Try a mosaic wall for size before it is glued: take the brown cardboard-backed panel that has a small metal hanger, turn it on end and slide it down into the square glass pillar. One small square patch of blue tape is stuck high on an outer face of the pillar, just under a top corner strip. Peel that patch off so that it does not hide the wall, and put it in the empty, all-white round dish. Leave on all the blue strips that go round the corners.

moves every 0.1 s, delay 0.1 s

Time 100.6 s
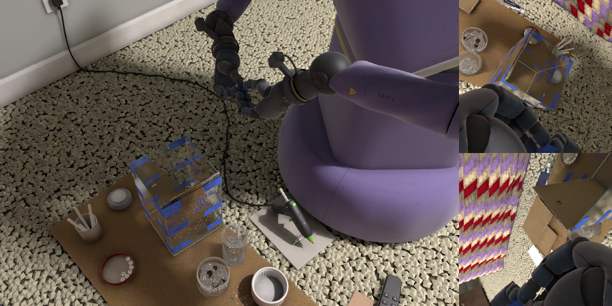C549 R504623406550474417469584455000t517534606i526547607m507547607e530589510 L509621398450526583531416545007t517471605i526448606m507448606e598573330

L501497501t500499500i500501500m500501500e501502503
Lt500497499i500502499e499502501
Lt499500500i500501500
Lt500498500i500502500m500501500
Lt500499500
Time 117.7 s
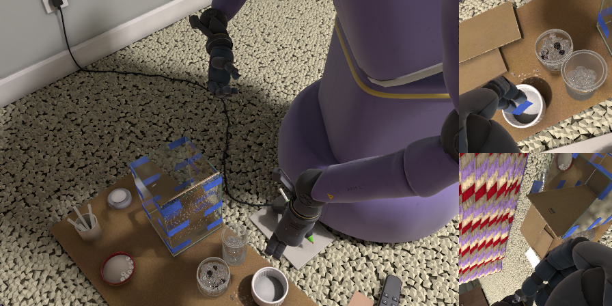C549 R501625412550474417469583455017t517524606i526556607m507556607e530588513 L533685357519581555546443568083t517531591i526387592m507387592e580579327

L493474507516494505500
L494474506515495505500e493482479
L494474507515495505500
L493474507517495505500
L494475507516495505500
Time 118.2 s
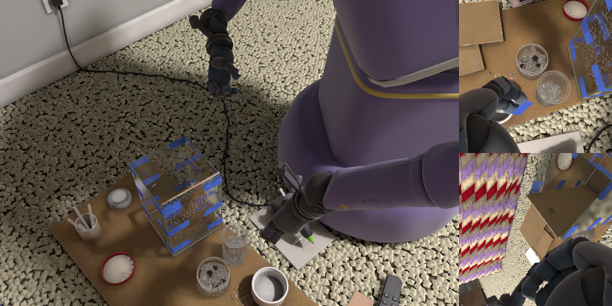C549 R501625412550474417469584455017t517524606i526556607m507556607e530589513 L529670362506562578546429553083t517531591i526387592m507387592e578569316

L496481504510496503500i500499500
L498488504506498502500
L498491504506499502500
L497491503505498502500
L497491503504498502500
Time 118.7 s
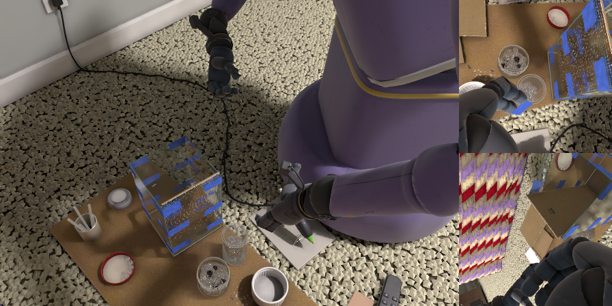C549 R501625412550474417469584455017t517524606i526556607m507556607e530588513 L527662364499548588548423543083t517531591i526387592m507387592e570562309

L499488505506498502500
R501499501501500501500 L497479509510497503500
L496470516514496503500
R500498501501500501500 L497464523516495504500
R500498501502500501500 L497461526516495505500
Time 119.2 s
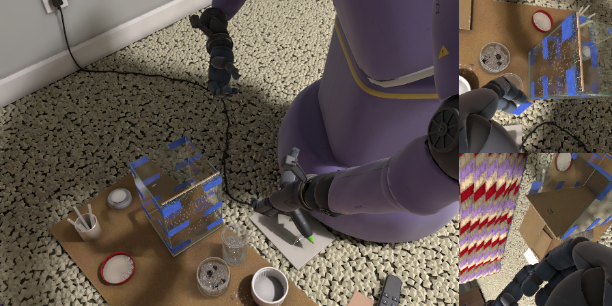C549 R501626412550475417468584456017t517524606i526556607m507556607e530588513 L525653368492534594549419533083t517531591i526387592m507387592e559556306

R501498501502500501500 L497461528516495505500
R501497501501500501500 L495461528516495505500
R501498502501500501500 L495461528516495505500
R501499502502500501500 L495460529516495505500
R501498501502500501500 L495462528516495505500
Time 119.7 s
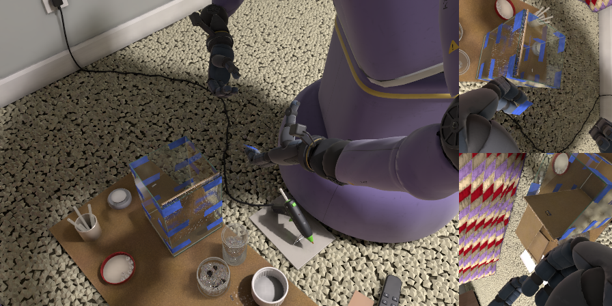C549 R501625412551478416467584458017t517524606i526556607m507556607e529588515 L522631383481503598554417513083t517531591i526387592m507387592e560553304

R501497501502500502500 L495462527516495505500i500499499
L495462528516495505500
R501498501501500501500 L495465526514496504500
L498478515508498502500
L500492504503499501500
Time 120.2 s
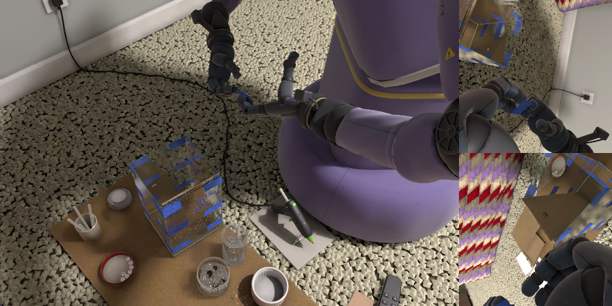C549 R501625412551482416465585461017t517524606i526556607m507556607e528587516 L519609399473471592561421493083t517531591i526387592m507387592e561556306

Li500499500
hold
hold
hold
L501500501
L500500502
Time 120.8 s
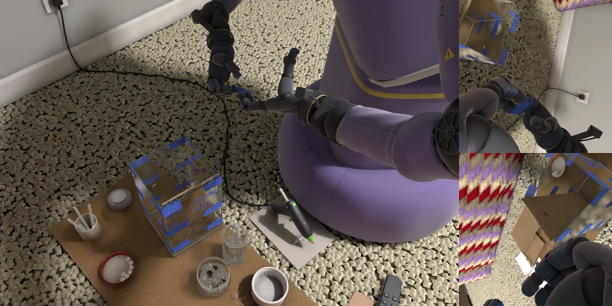C549 R501625412551483416465585461017t517524606i526556607m507556607e528587516 L519609399472470591562422492083t517531591i526387592m507387592e561556306

hold
hold
R501498499t500502500i500499500m500499500
R502496492t500504499i500498499
R504493484t501507498i500495498m500497499
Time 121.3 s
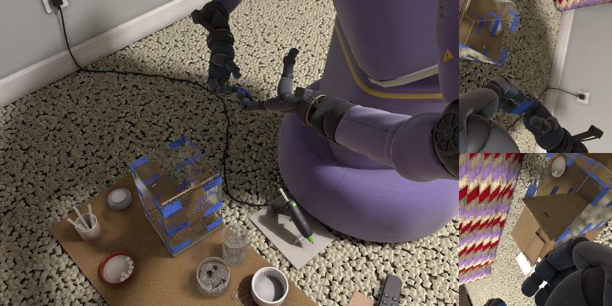C549 R501625412551483416465585461015t517525606i526556607m507556607e528587516 L519609399473470591562422493083t517531591i526387592m507387592e561557306

R507493483t500502500i500498500m500499500 L501499500
R508494486t500504499i500497499m500499500
R506496492t500504499i500497499m500499500
Rt500498501i500500501m500500501
Ri500501501m500501501
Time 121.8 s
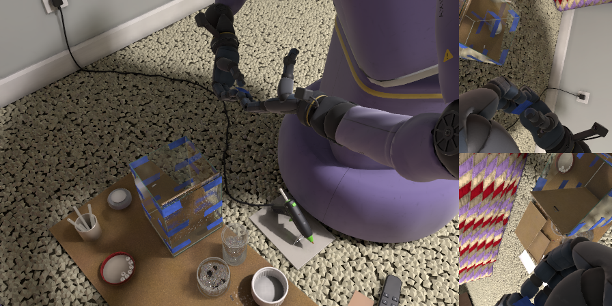C549 R504623405551483416465585461007t517530605i526553606m507553606e527587512 L519609399473470591562422492083t517531591i526387592m507387592e561557306

Rt500501501i500497501m500497501
Rt500504500i500495500m500495500 Li500500501
Rt500505500i500494500m500494500
Rt500505500i500494500m500494500
Rt500504500i500495500m500495500
Rt500502499i500499499m500499499
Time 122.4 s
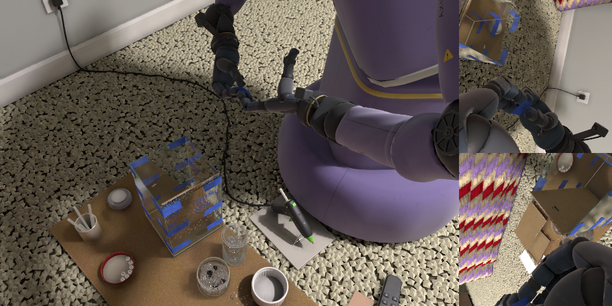C549 R504623405551483416465585461000t517532606i526548607m507548607e527587512 L519609399472470591562422493083t517531591i526387592m507387592e561557306

Rt500506498i500497498m500499499
Rt501507497i500496497m500499498 Li500499500
hold
Rt500507498i500495498m500497499
hold
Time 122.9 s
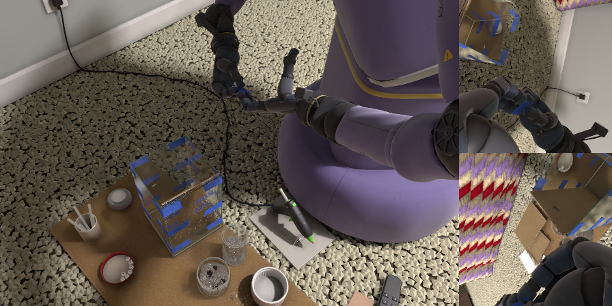C549 R504623405551483416465585461000t517534605i526547606m507547606e527587512 L519609399473470591562422492083t517531591i526387592m507387592e561557306

hold
Ri500495498 L502498499
L503498497
L503498496
L503498495
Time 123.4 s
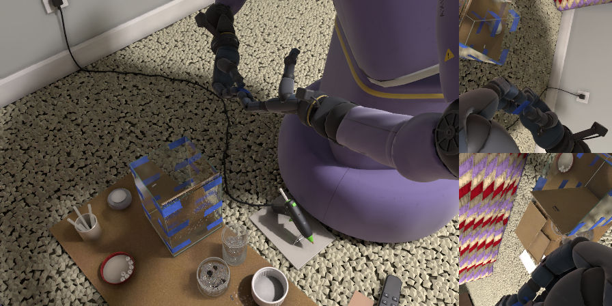C549 R504623405551482416465585461000t517534605i526547607m507547607e527587512 L519609399473469591561422492083t517531591i526387592m507387592e561556306

L504498494
L504498493
L504497493
L504497494
L503498497i500500499
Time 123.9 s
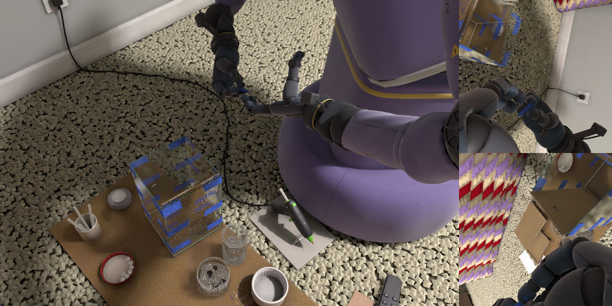C549 R504623405551483416465585461000t517534606i526546607m507546607e527587512 L521608395473470591562422492083t517531591i526387592m507387592e561554304

Li500501500
Li500501500
Li500499500
L501499500499500501500t500498502i500505505m500505505
L499501500494498505500t500491508i500511509m500511509
L498503499490497510500t500489509i500512509m500512509
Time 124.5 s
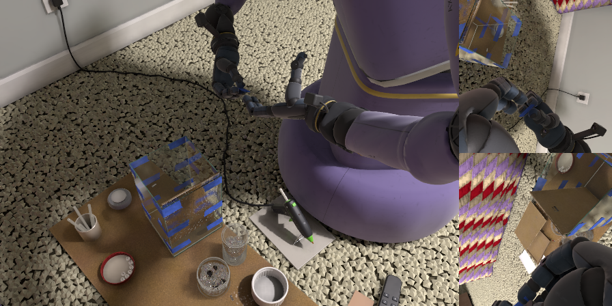C549 R504623405551483416465585461000t517534606i526546607m507546607e527587512 L521608394473471592563422494083t517530591i526389594m507389594e562553304

L498503499488496512500i500512508m500512508
L497503499487496512500t500494504i500512507m500512507
L497503500488496512500t500496502i500512505m500512505e501507504
L497504500488496512500t500495502i500512503m500512503
L496504501487496512500t500494503i500511501m500511501
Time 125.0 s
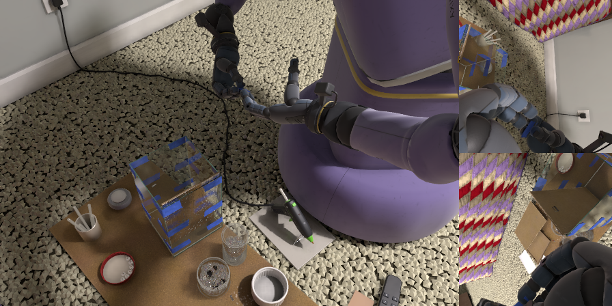C549 R504623405551483416465585461000t517534606i526546607m507546607e527587512 L520611394471486594578440515083t517518601i526408606m507408606e564555305

L497503501487496512500t500492503i500513500m500513500
L498503501488496512500t500492503i500512500m500512500
L497504500488496512500t500489503i500512500m500512500
L497504500488496512500i500511500m500511500
L497503501488496513500t500492501i500505500m500505500
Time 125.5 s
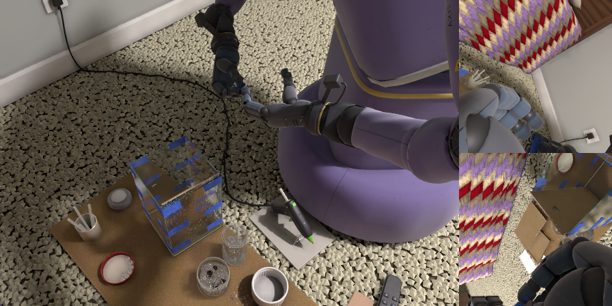C549 R504623405551483416465585461000t517534606i526546607m507546607e527587512 L518614394466499594587462532068t517508605i526424606m507424606e567560308

L497504501488496512500t500487500i500504500m500504500
L497504501488496512500
L497504501488496512500t500489500
L498503501488496512500t500499500i500503500m500502500
L498503501488496512500t500497500i500504499m500503499
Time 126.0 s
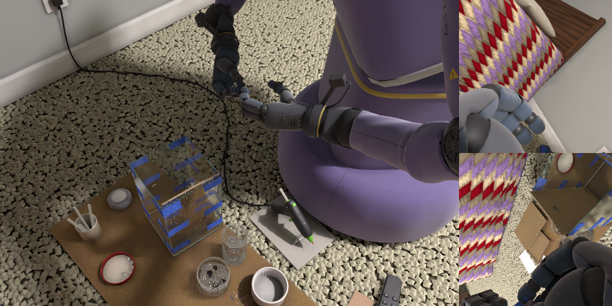C549 R504623405551483416465585461000t517534606i526546607m507546607e527587512 L515618394456512589589495545045t517492606i526431606m507431606e569566312

L497504501487496512500t500499500i500501500m500501500
L497504501488497512500t500495500i500503500m500501500
L498504501489497511500t500497500i500498501m500498501
L498504499493498507500t500496500i500501500m500500501
L498504499t500499500i500498500m500498500e495503503
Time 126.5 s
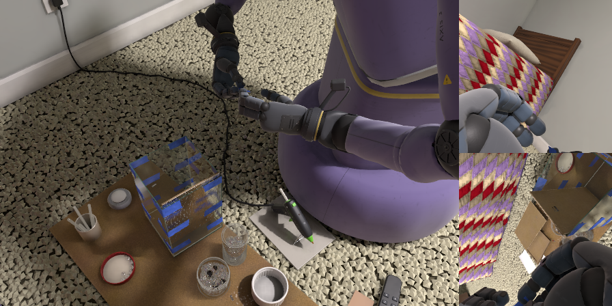C549 R504623405551483416465585461000t517534606i526546607m507546607e527587512 L513621394447521582584524548040t517488606i526433607m507433607e571571317

L497502501
L497501504
L498500504
hold
hold
